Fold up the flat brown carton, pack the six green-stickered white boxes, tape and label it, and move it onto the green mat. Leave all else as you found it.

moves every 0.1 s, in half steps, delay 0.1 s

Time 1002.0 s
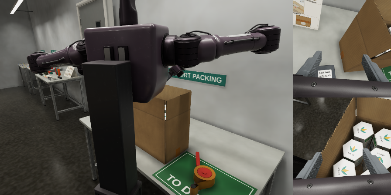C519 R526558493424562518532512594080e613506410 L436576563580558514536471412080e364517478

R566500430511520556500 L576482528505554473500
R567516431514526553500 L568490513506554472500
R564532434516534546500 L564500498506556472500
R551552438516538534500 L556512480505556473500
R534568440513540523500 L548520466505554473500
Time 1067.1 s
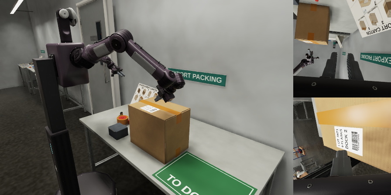C519 R512588499451567556544575450000e469499467 L438584681566542438568500573020e337528665

B500488503
B499482504
B499476505
B499470506
B499464508
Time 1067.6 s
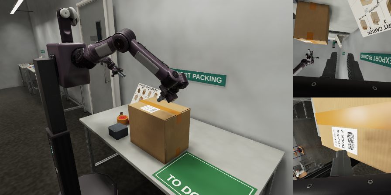C519 R518587494450567555545574450000e477499460 L441584675567542439567500574020e342528656

B499459509
B499455510
B499451510
B499448511
B499445512
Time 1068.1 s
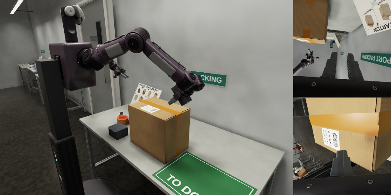C519 R535587481448567554546575452000e497499445 L452584659570542442564500577020e354528636

B499442513
B499440513
B499439514
B499438514
B499438513
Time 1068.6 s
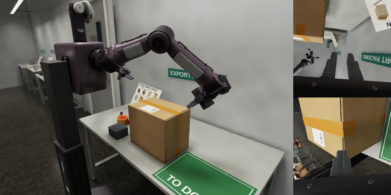C519 R559588465445567551549575455000e523499427 L467584639572542445560500580020e371528610

B499439513
B499441513
B499442513
B499445512
B499448511
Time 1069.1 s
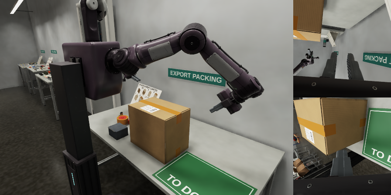C519 R585588451443566548551575457000e550499411 L484584619575542449556500583020e388528586

B499452510
B499456510
B499461509
B499466508
B499471506
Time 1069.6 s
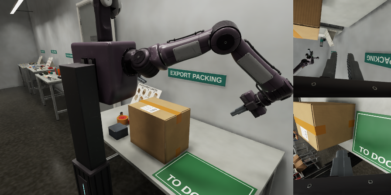C519 R604588440441566546552575459000e569499400 L497584605577542452553500585020e402528569

B499476505
B500483504
B500489503
hold
hold
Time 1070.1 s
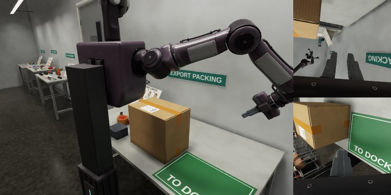C519 R612588436440566545553575460000e576499397 L502584599578542453552500586020e407528563

hold
hold
hold
hold
R493524537490512515540 L486512480503504503540
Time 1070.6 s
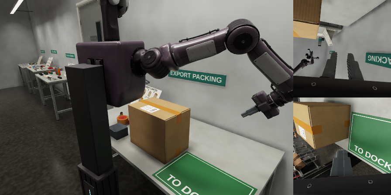C519 R611588437440567545553575460000e576499396 L501584600578542453552500586020e406528564

R484546576478524529540 L473526462504508504540
R471552585472530535540 L467532462504510504540
R459544582469532534540 L467532462504510504540
R450536572468534533540 L469530458505510506540
R440528562469534532540 L469530455505510506540
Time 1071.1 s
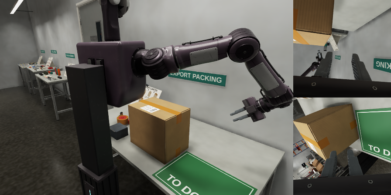C519 R605599456433559546519573434035e580507403 L495592590572547449558499581053e400528562

R432522553468536530540 L467530457505510506540
R425516546467536529540 L467530457505510506540
R420512540467536526539 L470530457505510506540
R416510533467536526500 L470532460504510507536
R410508527467538526500 L470530460503512506500
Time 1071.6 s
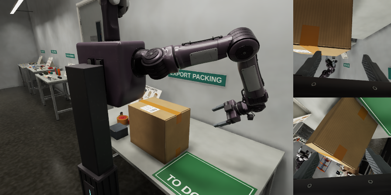C519 R585605470434555551475547416107e579504401 L487601579564554445566499576096e394527560

R410508521467540523500e489488477 L470530460504510504500
R410510516467540520500 L470530460505510506500
R412514512468542519500 L469530458505510506500
R418522509470542518500 L472530458505510506500
R428524508474540516500 L471530461504510507500
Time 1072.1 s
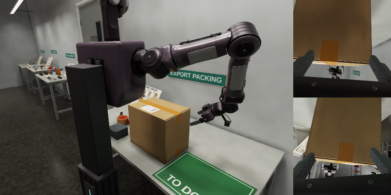C519 R561609475443559557436512424110e576503393 L480609568556559442573499569110e391528559

R457516504484526509500 L482516475
hold
hold
hold
R497498497
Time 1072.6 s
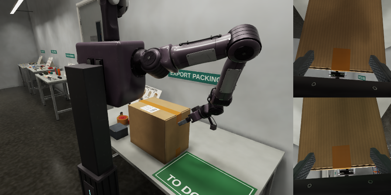C519 R554612476449562559425500434110e575504391 L477613564552562441575500566110e390528559

R497498497500500500500
L496498498
hold
L497500500
hold
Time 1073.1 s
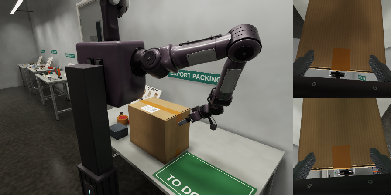C519 R553612476449562559425500434110e575504391 L476612564552562441575500566110e390528559

hold
hold
R484514512e508526506 L513514482
R472530526 L526530467
R472536529 L532536461e522514506
R478532526 L531532466501502499500
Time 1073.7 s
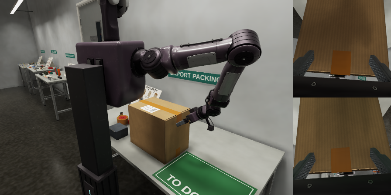C519 R550617480448562559425500434110e578513392 L480617559552562441575500566110e392530559

R478526523 L526524470
R478514521 L521514475
R481504518 L513506479
R480500519 L514504474
R477496522503504500500e509498533 L516500471
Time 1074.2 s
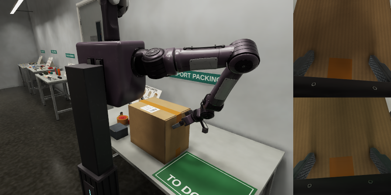C519 R546622485447562558426499433110e581515400 L486621555553562443574499567110e394532560

R480488522e504498516 L516492471
R481476521 L517480468
R484462515 L518466464
R491450505 L524454453
R498448489 L532452437
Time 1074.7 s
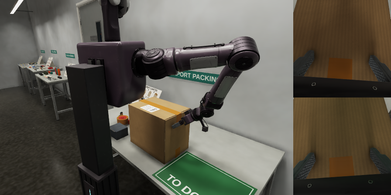C519 R546620484448565556426499433110e579512395 L487619555551565444574500567110e392531559

R504456472e480484461 L541462421
R512468461e488464490 L551472408
R520476454 L557480400493506493500
R524482447 L563482394
R527484441 L564482390
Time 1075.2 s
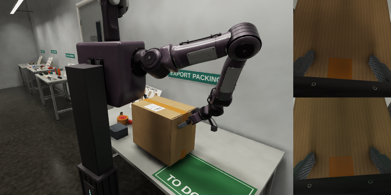C519 R555615469449565556426500433110e574499393 L495615539551565444574501568110e394533560

R526486437 L564482384e549520511
R525486436 L563480383
R525488436 L563478383
R524488438 L561480384
R526490440507504507500 L561480387
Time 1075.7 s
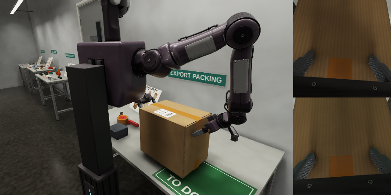C519 R570614445449565556426500433110e572494391 L510615515550566444574501567110e406538562

R526490440 L563478386
R524490438 L563478386e582530497
R524490438 L561478384e588530491
R524492438 L561476384e590534484
R524492438 L561474384e591536477
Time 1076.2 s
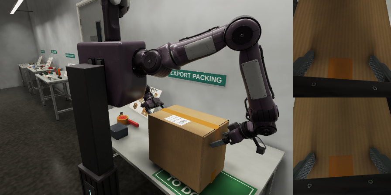C519 R584614422449565556426500432110e571498387 L524616492550566444574501567110e425546561

R524492438 L561474384e593534470
R523494440 L558476387e590532464
R514502457 L551482402e577532463
R504512475 L541490421e560530465
R493522493 L529498440e543526470
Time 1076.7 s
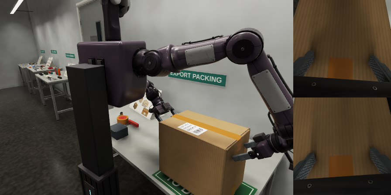C519 R596614400449565556426500433110e570508380 L536617470550566444574501567110e443553554

R487526507 L521504453e533524474
R481524518 L515502464
R477518525 L511504471
R476514530 L511508476
R476510533 L509508480
